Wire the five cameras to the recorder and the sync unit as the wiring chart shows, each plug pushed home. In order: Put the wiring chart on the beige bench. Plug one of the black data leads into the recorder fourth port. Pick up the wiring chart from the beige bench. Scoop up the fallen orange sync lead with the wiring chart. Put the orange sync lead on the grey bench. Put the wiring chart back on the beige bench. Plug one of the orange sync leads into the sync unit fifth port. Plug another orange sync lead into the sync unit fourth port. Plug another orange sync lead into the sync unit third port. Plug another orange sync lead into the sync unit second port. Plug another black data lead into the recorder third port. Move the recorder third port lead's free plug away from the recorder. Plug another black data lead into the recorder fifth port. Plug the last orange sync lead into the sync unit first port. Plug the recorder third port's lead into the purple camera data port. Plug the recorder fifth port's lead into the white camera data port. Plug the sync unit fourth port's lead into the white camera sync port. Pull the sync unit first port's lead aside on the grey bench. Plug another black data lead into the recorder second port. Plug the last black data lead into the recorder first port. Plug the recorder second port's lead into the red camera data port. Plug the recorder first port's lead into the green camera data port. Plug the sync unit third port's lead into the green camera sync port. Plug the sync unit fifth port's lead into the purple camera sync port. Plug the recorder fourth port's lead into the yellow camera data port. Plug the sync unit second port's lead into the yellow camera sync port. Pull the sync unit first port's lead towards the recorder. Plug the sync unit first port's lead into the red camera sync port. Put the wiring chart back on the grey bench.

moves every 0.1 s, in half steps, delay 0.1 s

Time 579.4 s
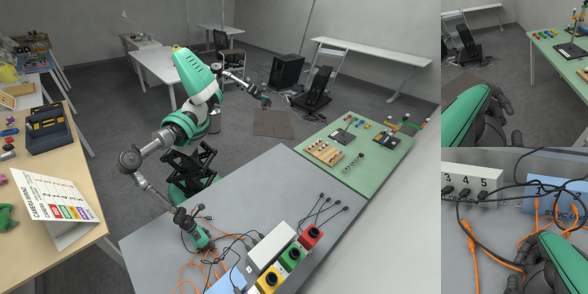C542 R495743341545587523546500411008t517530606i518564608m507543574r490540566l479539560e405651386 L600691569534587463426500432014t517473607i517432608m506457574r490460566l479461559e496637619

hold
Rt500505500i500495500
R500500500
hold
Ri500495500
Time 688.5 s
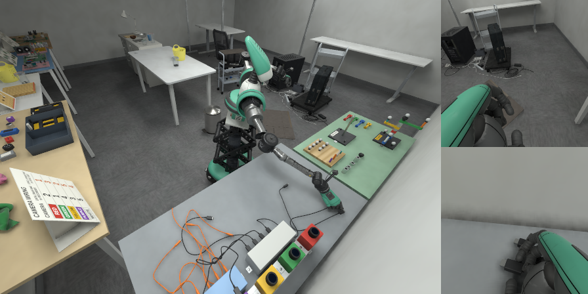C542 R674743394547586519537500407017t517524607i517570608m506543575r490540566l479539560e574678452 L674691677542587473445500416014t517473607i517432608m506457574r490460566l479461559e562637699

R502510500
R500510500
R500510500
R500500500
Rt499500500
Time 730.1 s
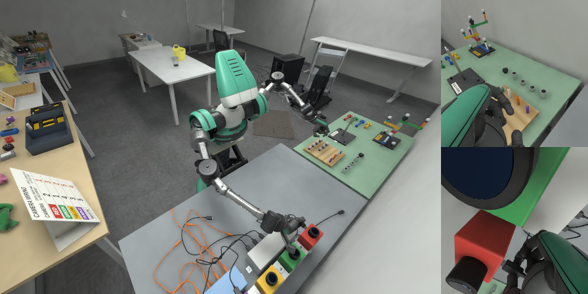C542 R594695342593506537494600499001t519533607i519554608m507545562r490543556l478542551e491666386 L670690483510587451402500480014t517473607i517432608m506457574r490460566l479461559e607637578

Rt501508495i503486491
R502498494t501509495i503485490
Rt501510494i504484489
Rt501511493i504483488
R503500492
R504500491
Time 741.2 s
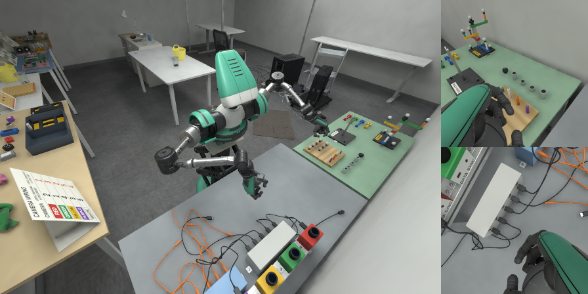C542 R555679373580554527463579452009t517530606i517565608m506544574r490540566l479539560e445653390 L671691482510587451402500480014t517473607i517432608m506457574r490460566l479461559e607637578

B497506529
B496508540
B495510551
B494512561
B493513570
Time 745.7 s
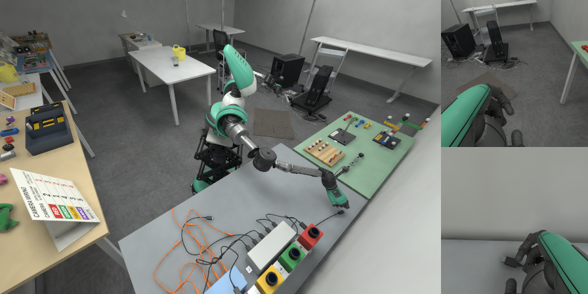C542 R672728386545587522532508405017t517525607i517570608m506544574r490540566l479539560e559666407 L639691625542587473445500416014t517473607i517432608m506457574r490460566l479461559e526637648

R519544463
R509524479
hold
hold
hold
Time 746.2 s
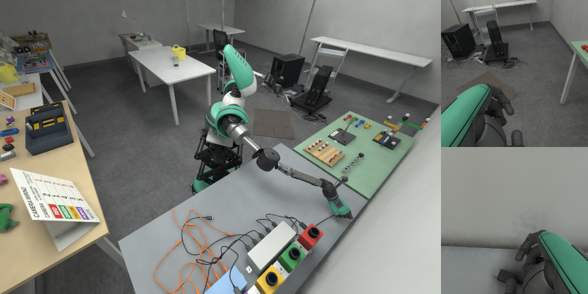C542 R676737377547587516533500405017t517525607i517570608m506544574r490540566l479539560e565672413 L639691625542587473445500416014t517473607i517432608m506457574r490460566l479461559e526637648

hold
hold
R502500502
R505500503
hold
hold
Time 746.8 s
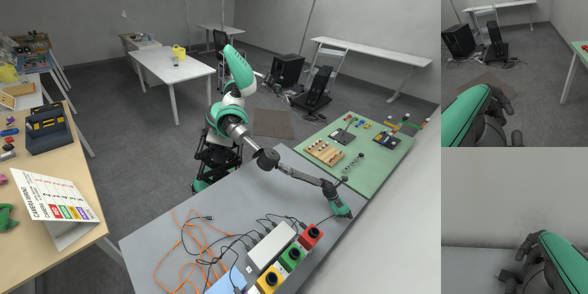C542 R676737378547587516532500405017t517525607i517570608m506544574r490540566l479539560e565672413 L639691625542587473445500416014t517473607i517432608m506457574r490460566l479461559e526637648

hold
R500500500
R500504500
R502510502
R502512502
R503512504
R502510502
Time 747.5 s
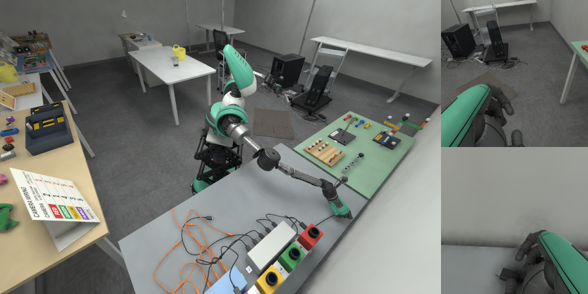C542 R677739378547587516533500405017t517525607i517570608m506544574r490540566l479539560e566673414 L639691625542587473445500416014t517473607i517432608m506457574r490460566l479461559e526637648

R502510502
R500510500
R500512502
R500512500
R500512500
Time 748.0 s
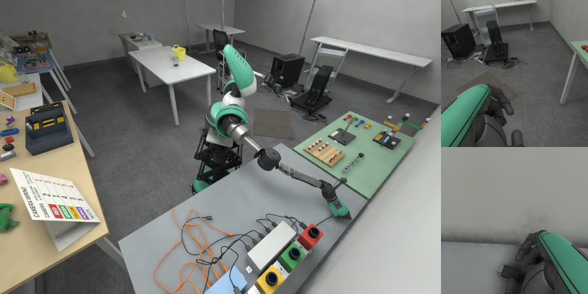C542 R677742378547587516532500405017t517525607i517570608m506544574r490540566l479539560e568674415 L639691625542587473445500416014t517473607i517432608m506457574r490460566l479461559e526637648

R500512500
R500512500
R500512500
R500510500
R500500500i499500500
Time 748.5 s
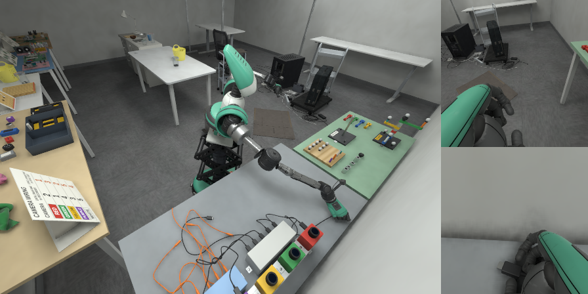C542 R677745378547587516532500405017t517525607i517570608m506544574r490540566l479539560e569676417 L639691625542587473445500416014t517473607i517432608m506457574r490460566l479461559e526637648

Rt499499500i499500500
hold
R500500500
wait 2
Ri500499500
R500500502t501505500i501495500
R500502502
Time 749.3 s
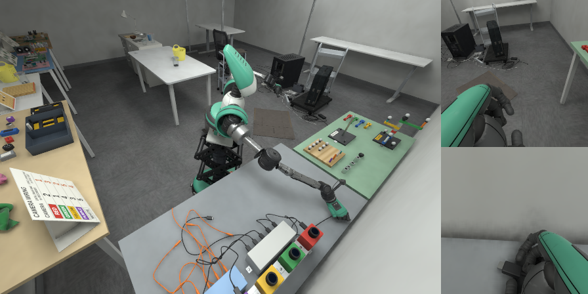C542 R677745378547587516532500405017t517524606i517569608m506544574r490540566l479539560e569676417 L639691625542587473445500416014t517473607i517432608m506457574r490460566l479461559e526637648

Ri501495500
R500502500t500502500i500495500
Ri500495500
R500504500t499502500i500495500
Rt500503500i501495500
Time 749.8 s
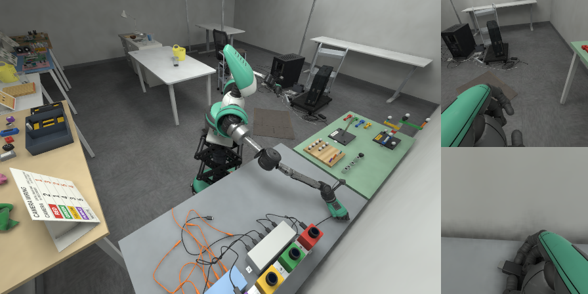C542 R677745379547587516532500405009t518529606i518562608m506544574r490540566l479539560e569676417 L639691625542587473445500416014t517473607i517432608m506457574r490460566l479461559e526637648

R500504500t500502500i500499500
Rt500502499i500498498m500500499r500500499l500500499
Rt500504498i501496497m500500497r500500497l500500497
Rt500506498i501493497
Rt500505498m500500497r500500497
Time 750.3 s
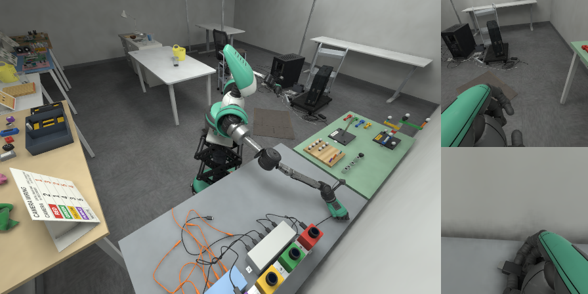C542 R677745379547587516532500405006t518531606i518560607m506544573r490540565l479539559e569676417 L639691625542587473445500416014t517473607i517432608m506457574r490460566l479461559e526637648

Rt500506497m500500497r500500497l501501498
Rt500506497m500500497l501501498
Rm500500497r500500497l501501498
Rm500500497r500500497l500500498
hold
Rm500500497r500501497l500500498
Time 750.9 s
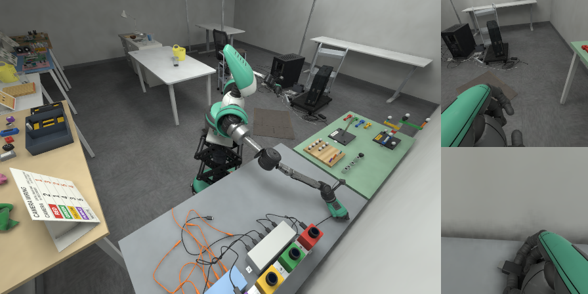C542 R677745379547587516532500405005t518532606i518561608m506544567r490540559l479540554e569676417 L639691625542587473445500416014t517473607i517432608m506457574r490460566l479461559e526637648

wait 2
R500498500t500507497i502491496m500501498r499501499l500501499
R500494498t500508496i502489495l500501499
R500488498t500509496r500502499
R500480500t499506497i501492496l500501499
R495464505502506500500t499503498i501494497
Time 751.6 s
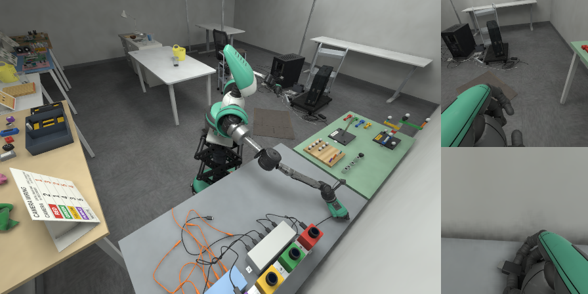C542 R677744378547587516532500405006t518532607i518560608m506545563r490542556l478541552e568676417 L639691625542587473445500416014t517473607i517432608m506457574r490460566l479461559e526637648

R485448508500512500500
R473428512500518500500
R464414513500520500500t500504498
R449408513502522500500t500505497i501492496
R433412512502524500500t500506497
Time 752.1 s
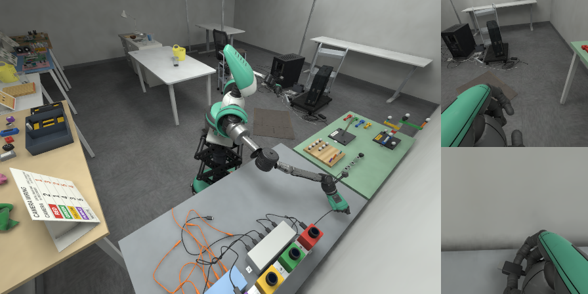C542 R673730380549586511522500402006t518532607i518560608m506545563r490543556l478542551e561668409 L639691625542587473445500416014t517473607i517432608m506457574r490460566l479461559e526637648

R419420510500526500500t500507496i502490495
R408430505500524502500t500508495i502490494
R401440500500524502500t500509495i502489494
R395448497502522502500
R392454495502522502500
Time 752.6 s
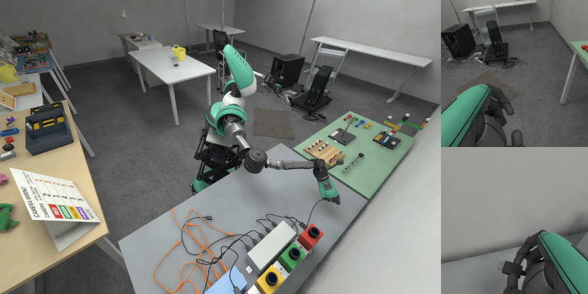C542 R653711382551586500501500400006t518532606i518560608m506545563r490543556l478542551e543661399 L639691625542587473445500416014t517473607i517432608m506457574r490460566l479461559e526637648

R392460493502522502500
R392464491500522502500
R389466488500522502500
R389468484500524502500
R388472482502524502500
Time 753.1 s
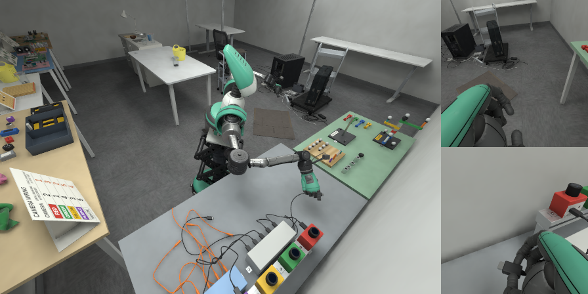C542 R626701380550586491482500402006t518532606i518560608m506545563r490543556l478542551e522658395 L639691625542587473445500416014t517473607i517432608m506457574r490460566l479461559e526637648

R390476477502524500500
R389480473500526500500e415502512
R389482469500528502500e420506518
R390486467500528502500e420510521
R393488461502528502500
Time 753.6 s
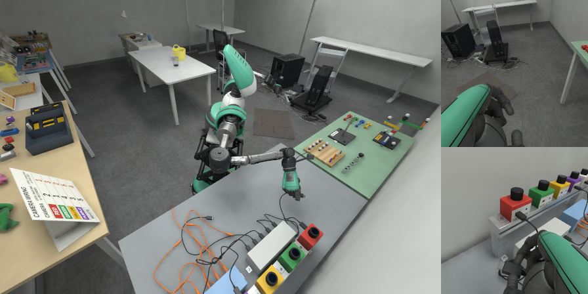C542 R598695374547586480461500408006t518532606i518560608m506545563r490543556l478542551e501658398 L639691625542587473445500416014t517473607i517432608m506457574r490460566l479461559e526637648

R395492454500530500500
R398498448500532502500t500507496i502491495
R401500443500534502500t500504498i501493497
R410504434500534502500t500503498i501494497e463504521
R417508427500536500500e474506516
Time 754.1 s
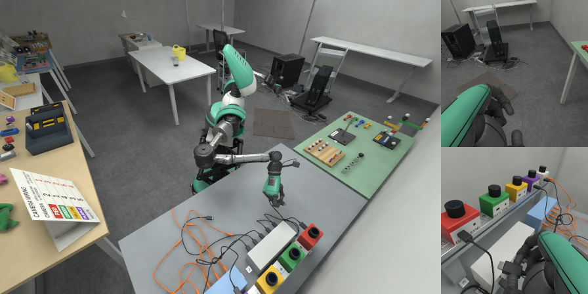C542 R572693362540586469439500421006t518532606i518560608m506545563r490543556l478542551e484658404 L639691625542587473445500416014t517473607i517432608m506457574r490460566l479461559e526637648

R430512423500538500500e491504505
R444514419500538500500e509498495
R474516415500530502500e532498481
R498516413498522502500t500504498i502493496e549498473
R518514427498512500500t500505497i502492495
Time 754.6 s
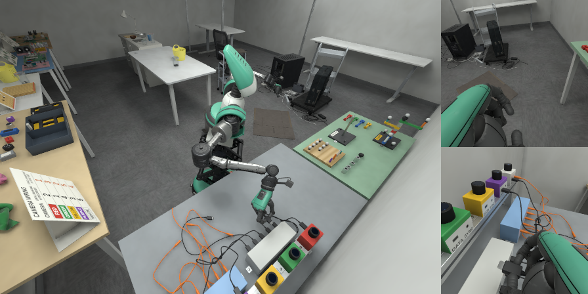C542 R555696342529587459418501443006t518532607i518560608m506545563r490543556l478542551e483659405 L639691625542587473445500416014t517473607i517432608m506457574r490460566l479461559e526637648

R523510446t500506497i502491495
R518504473t500508496i501490494
R509500491i502489494
Rt500507496i502490495
Rt499504498i501493497
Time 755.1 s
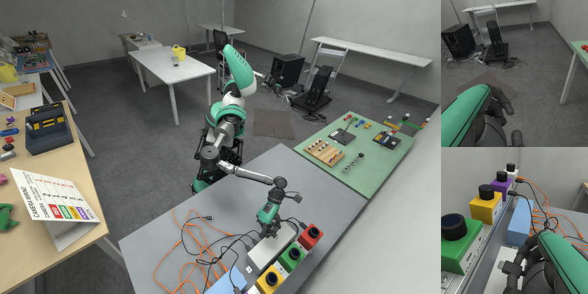C542 R559699330527586457415501447006t518532607i518560608m506545563r490543556l478542551e491658401 L639691625542587473445500416014t517473607i517432608m506457574r490460566l479461559e526637648

Rt499503498i500494497
hold
hold
hold
R498498498
hold
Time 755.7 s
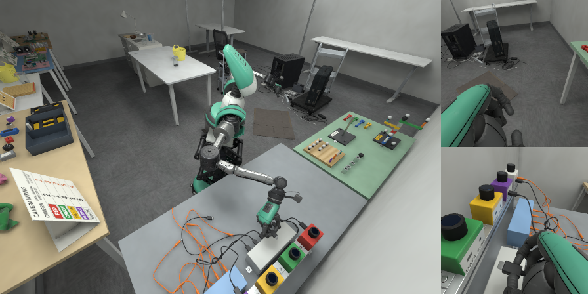C542 R559699330527586457415500447006t518532607i518560608m506545563r490543556l478542551e491658401 L639691625542587473445500416014t517473607i517432608m506457574r490460566l479461559e526637648

hold
hold
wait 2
R514496486t500505498i502492496
R526494472500496500500t500505497
R533492465i501492495
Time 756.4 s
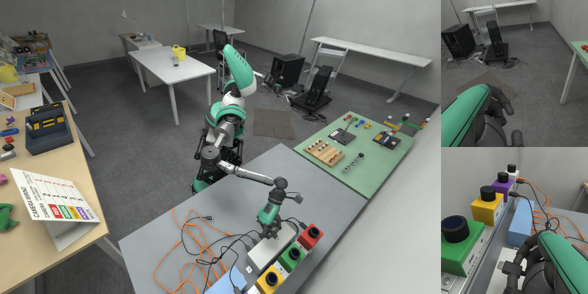C542 R560698328527586457415501447006t518532607i519560608m506545563r490543556l478542551e492658400 L639690625542587473445500416014t517473607i517432608m506457574r490460566l479461559e526637648

R528492468500496500500t500506497i501491495
R523494475t500505497i501492495
R514496482
R509498491498498500500
hold
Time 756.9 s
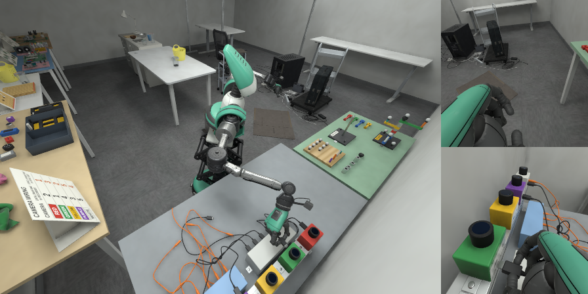C542 R566697321528586458416501445006t518532607i518560608m506545563r490543556l478542551e500658398 L639691625542587473445500416014t517473607i517432608m506457574r490460566l479461559e526637648

R500500500
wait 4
R500500500
R502500498
hold
R503500495
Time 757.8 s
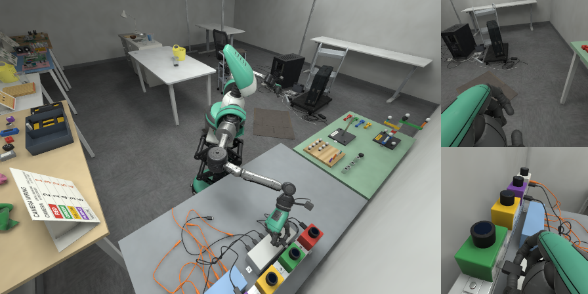C542 R567697321528586458417500445006t518532607i518560608m506545563r490543556l478542551e500658398 L639691625542587473445500416014t517473607i517432608m506457574r490460566l479461559e526637648

R503500495
R503500495
R503498495
Rt500507497i502490495
Rt500508496i502489494
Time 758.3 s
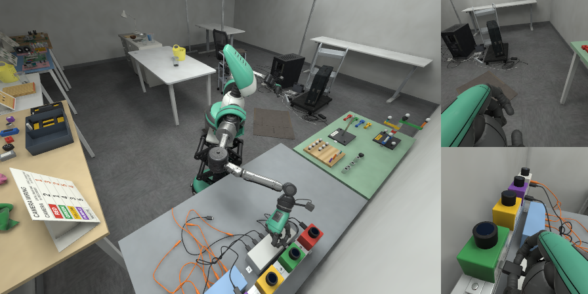C542 R567697320528586458417500445006t518532606i518561608m506545563r490543556l478542551e501658397 L639691625542587473445500416014t517473607i517432608m506457574r490460566l479461559e526637648

Rt500510495i502487493
Rt501512494i502486492
R502500498t501513493i503485491
Rt502519489i504480487
Rt503520488i505479486
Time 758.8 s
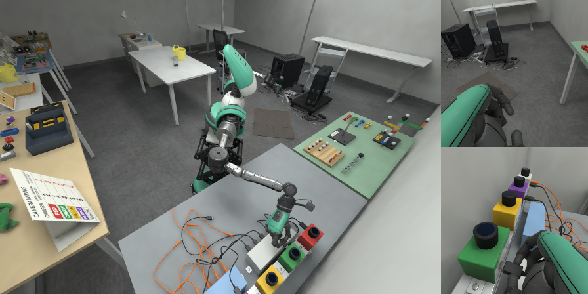C542 R567697320528586458417500445005t517532606i520560608m506545563r490543556l478542551e501658397 L639691625542587473445500416014t517473607i517432608m506457574r490460566l479461559e526637648

R505498495t503521488i503478485
R505498493
R507500491
R508500489
R510500488
